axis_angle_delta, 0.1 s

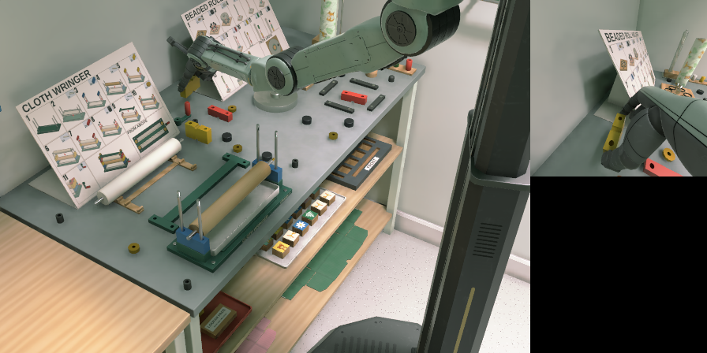R 734 -518 93, 50 -13 -86, -26 -97 0, 51, tips 20 8 149, 19 103 150, 8 54 76, -13 51 68. Base. Camera 112 1189 1119, 17 -77 -62, -98 -22 0

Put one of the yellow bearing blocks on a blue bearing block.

position: 0.0 0.0 2.0; rotation: -0.77 -0.47 0.43 0.1; gripper: 3.6; thumb: 0.1 1.8 -0.1; index: 0.1 -1.7 -0.1; middle: 0.0 0.0 0.0; ring: 0.0 0.1 0.0
base: 0.0 0.0 0.0
